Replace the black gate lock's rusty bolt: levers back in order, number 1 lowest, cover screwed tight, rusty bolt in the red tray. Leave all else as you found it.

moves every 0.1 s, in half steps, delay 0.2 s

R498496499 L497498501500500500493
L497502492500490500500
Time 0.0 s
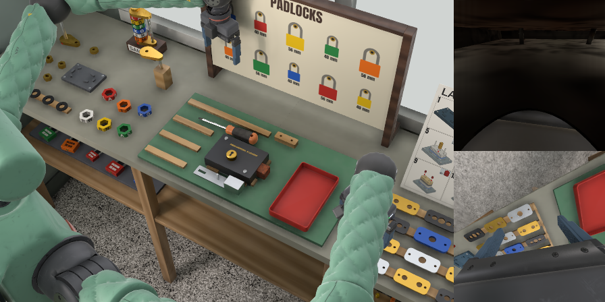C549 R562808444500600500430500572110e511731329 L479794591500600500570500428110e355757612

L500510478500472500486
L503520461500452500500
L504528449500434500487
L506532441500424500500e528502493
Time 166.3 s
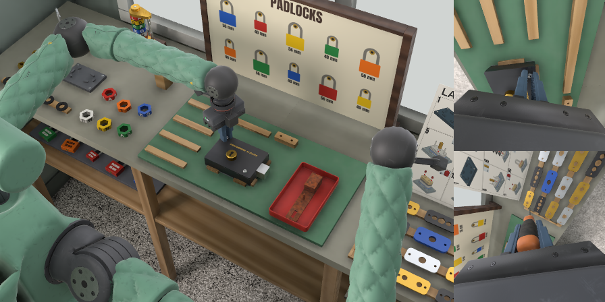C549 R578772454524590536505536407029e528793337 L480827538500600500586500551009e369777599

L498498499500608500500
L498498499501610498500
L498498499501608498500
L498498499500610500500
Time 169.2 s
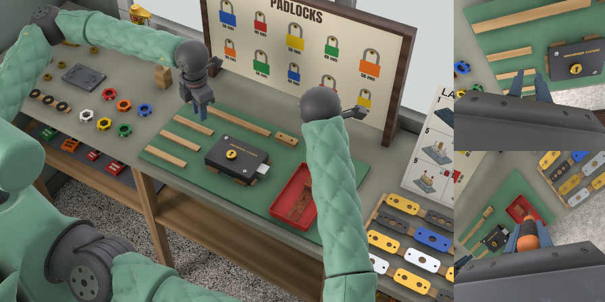C549 R539777478514597520550511414029e535771351 L461810546500600500561500420023e350770605

R411512553486468502500 L436490523498418499500
R413510552488468503500 L435490525499418502500
R411510553487466505500e511442585 L435488525499418502500
R411512553488466506500 L436488523500418500500e437484503
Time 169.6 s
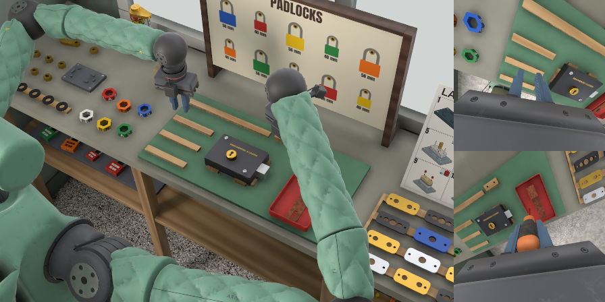C549 R520780490509599512570502429029e538757364 L447808551501600500596499471023e335767608

R412512549488468506500 L436490523500418500500e436480500
R421514545490470506500 L436488523500416500500
R433518539493476506500 L435490525500416500500
R460524523496486503500 L437490525500418500500
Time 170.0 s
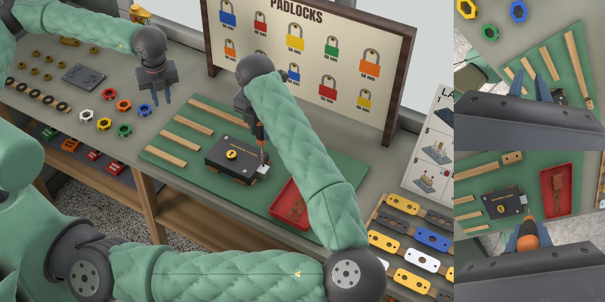C549 R502783502503600503586499448029e539745381 L434806557500600500595500532023e319763609

R486524507 L441490521499424502500
R497516496 L451490514499438502500e452492495
R499504497500500500500 L466492511500458500500e462492495
L479494508500476500500
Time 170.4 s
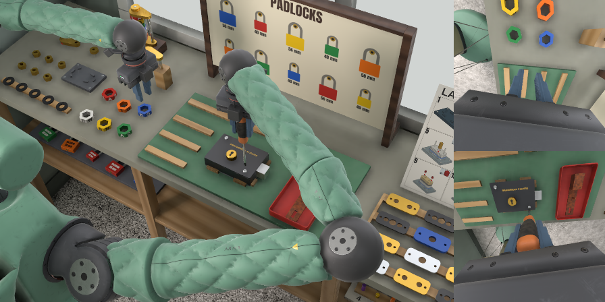C549 R493789507501600500591499459029e540741390 L420805562500600500559500581023e304760608

hold
hold
hold
L498498499
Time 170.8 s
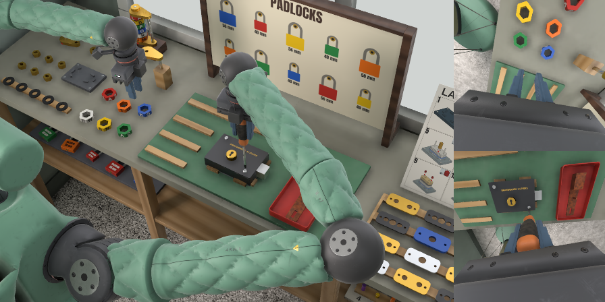C549 R493790507501600500591500459029e540741391 L416804564500600500541500591023e298759608

hold
hold
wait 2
R496500498500488500500
R496502498500474500500
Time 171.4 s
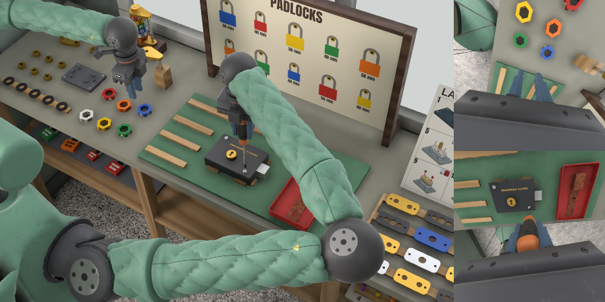C549 R493790507501600500591499459029e540741391 L416804564500600500542500591023e298759608

R496506500500466500500
R496506500500466500500e507514512
R496506498500476500500
R496508498500490500500
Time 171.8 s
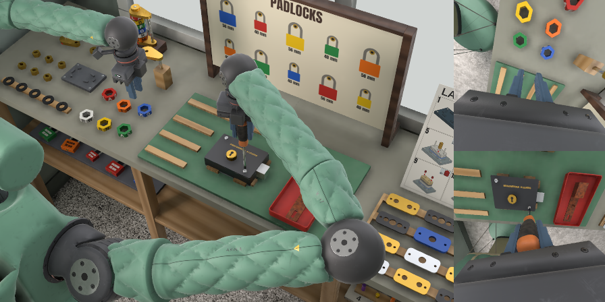C549 R492791507500600500597500477029e540742391 L416804564500600500542500591023e298759608

R496506498
R496504498500504500500
R498500499500524500500
R498500499500550500500
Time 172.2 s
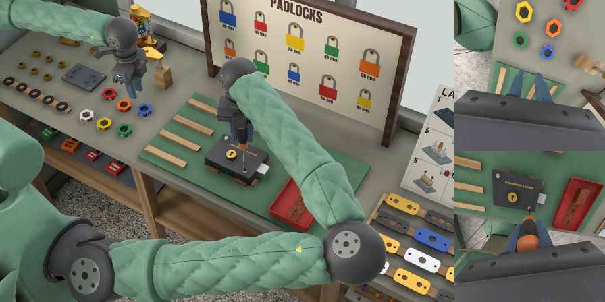C549 R492793507500600500599500485029e541744391 L416804564500600500542500591023e298759608

R498500499500576500500e498492508
R498500499500598500500
R498500499500608500500
R496500498500608500500e495484506
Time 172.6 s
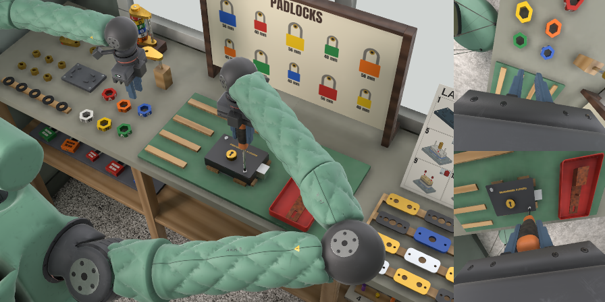C549 R492793507500600500583500444029e540742390 L416804564500600500542500591023e298759608

R496500498500610500500
R496500498500606500500e495484506
R496500498500608500500
R496500498500610500500e493482506
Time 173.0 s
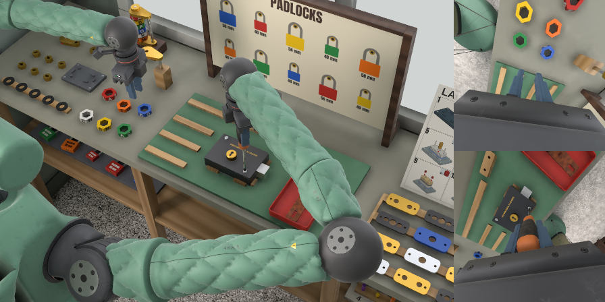C549 R493793507500600500518500402029e539738389 L416804564500600500542500591023e298759608

R496500498500608500500
R496500498500608500500e492480507
R496500498500610500500
R496500498500610500500
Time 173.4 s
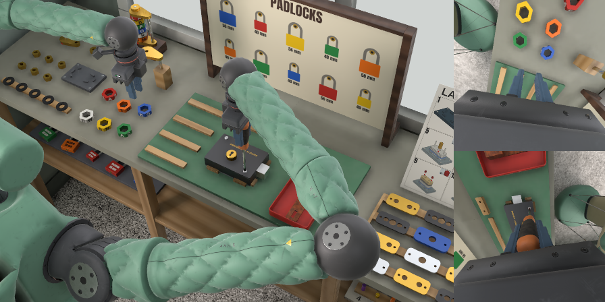C549 R492793507500600500442500419029e537734389 L416804564500600500542500591023e298759608

R496500498500608500500e489474508
R496500500500608500500
R496500500500608500500e489474510
R496500500500606500500
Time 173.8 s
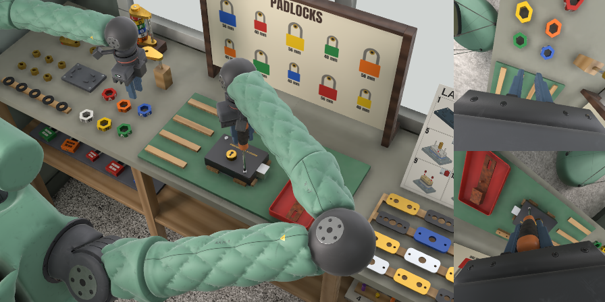C549 R492793506501600500401501487029e534729388 L416804564500600500542500591023e298759608

R496500500500606500500
R496500500502608501500e485468508
R496500500502610501500
R496500500502610501500
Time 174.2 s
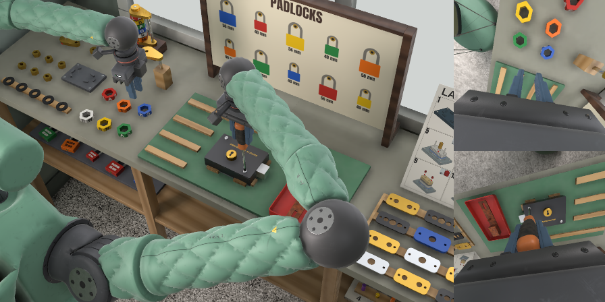C549 R492793507501600500421501562029e530722388 L416804564500600500542500591023e298759608

R496500500500606500500e479462512
R497500501500608500500
R497500501502608501500
R498500499502606501500e469454514
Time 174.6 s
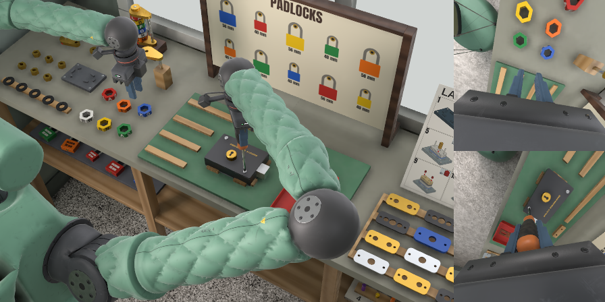C549 R492793507501600500491500600029e526714388 L416804564500600500542500591023e298759608

R498500499500608500500
R498500499500606500500e461448521
R498500499500586500500
R498500499498564499500
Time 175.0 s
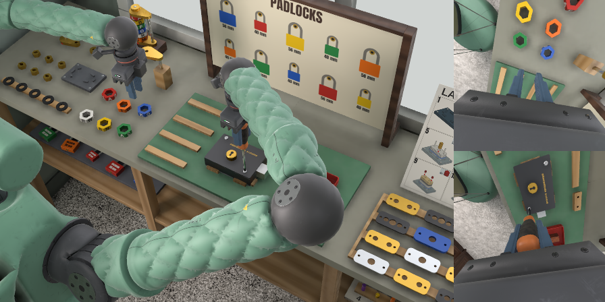C549 R492793507500600500565500576029e518703388 L416804564500600500542500591023e298759608

R498500499498538499500
hold
hold
R496498498500490500500
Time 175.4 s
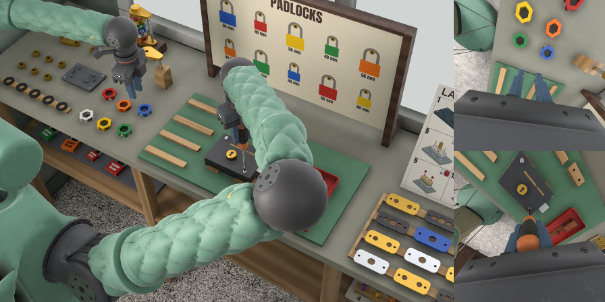C549 R492794507500600500590500544029e511696389 L416804564500600499542500591023e298759608

R496496498500484500500
R498492499500488500500
R498488499500490500500
R496488500500470500500
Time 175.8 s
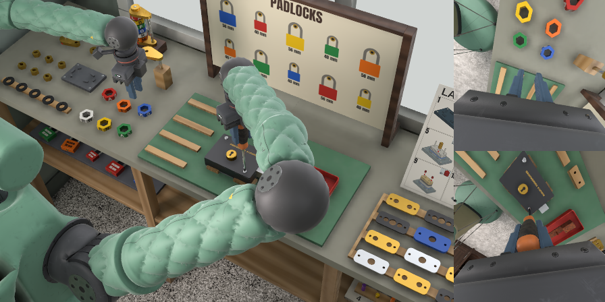C549 R492793507500600500587500550029e512696389 L416804564500600499542500591023e298759608

R496492500500442500500e532534511
R496496498500414500500e545550508
R497498496500396500500
R497496496500386500500
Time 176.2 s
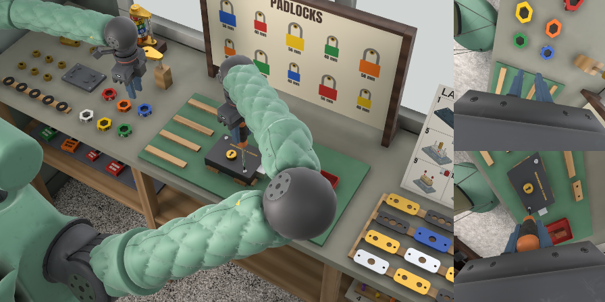C549 R492792507500600500568500574029e515700388 L416804564500600500542500591023e298759608

R497496496500386500500e540554510
R495496497500388500500
R496498498500384500500e534550512
R497496496500386500500
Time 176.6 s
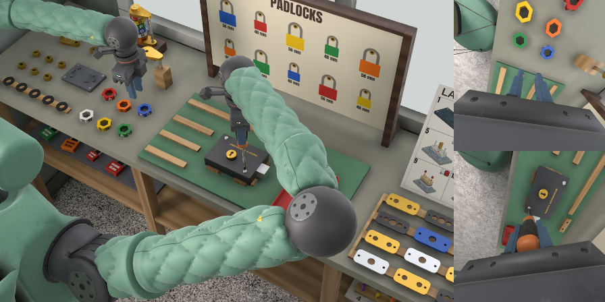C549 R492792507500600500490500599028e524711387 L416804564500600500542500591023e298759608

R499498497500386500500
R499496497500384500500e524538514
R499496497500384500500
R499498497500384500500e521534512
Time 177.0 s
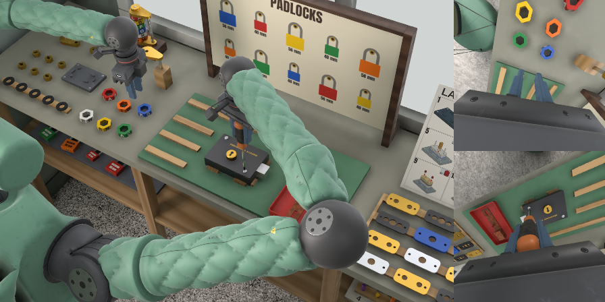C549 R492792506500600500419500558028e530721387 L416804564500600500542500591023e298759608

R498496499501386498500
R498496499501386498500e516530517
R498496499500392500500
R500498500500392500500e515526516
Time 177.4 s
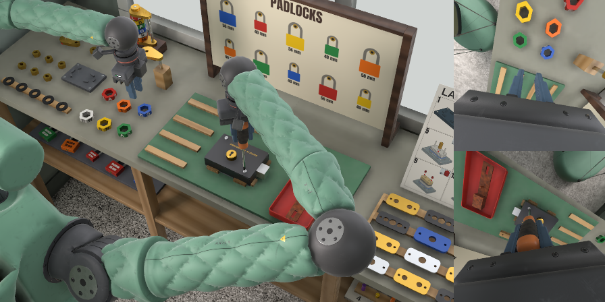C549 R492792506500600500403500476028e534728387 L416804564500600500542500591023e298759608

R499496502500392500500
R499496502500390500500e512522517
R497498501501390498500
R497498501501390498500e510522516
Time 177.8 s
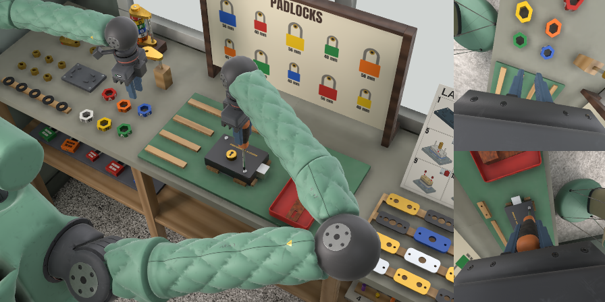C549 R493792506500600500451500413028e537734388 L416804564500600500542500591023e298758608

R497496501500392500500
R497496501500408500500
R497498501500432500500e507510514
R496500498500460500500
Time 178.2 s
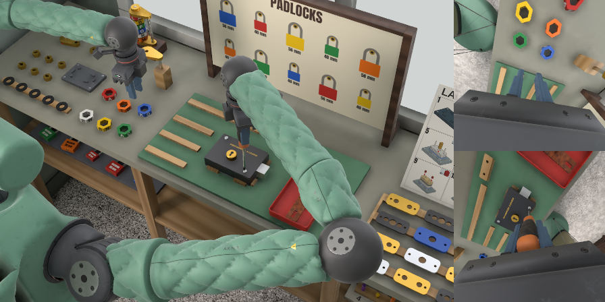C549 R493792507500600500529500404028e539739389 L416804564500600500542500591023e298759608

R498504499
R498504499
R496504498
R496504498500512500500
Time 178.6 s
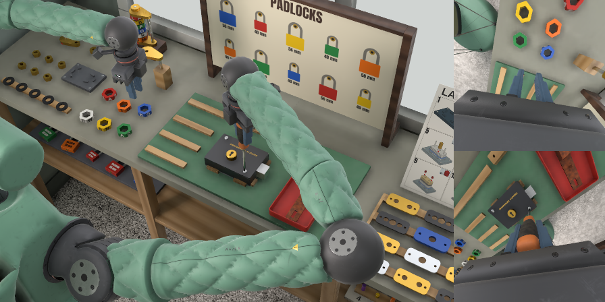C549 R493793507500600500552500414029e539740390 L416804564500600500542500591023e298759608

R496502498500532500500e501500512
R496502498500562500500
R496502498499592502500e497488507
R496502498499606502500
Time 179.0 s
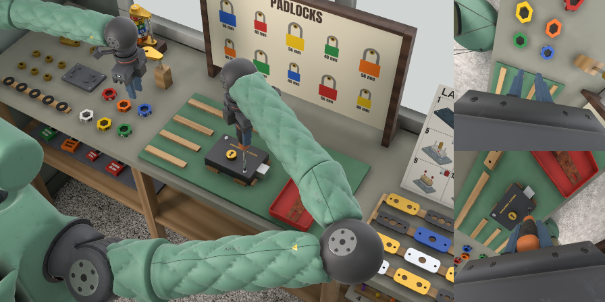C549 R493794507501600500537500407029e539740389 L416804564500600500542500591023e298759608

R496502498499612502500e493482506
R495502497500612500500
R495502497500614500500e493482506
R495502497500614500500
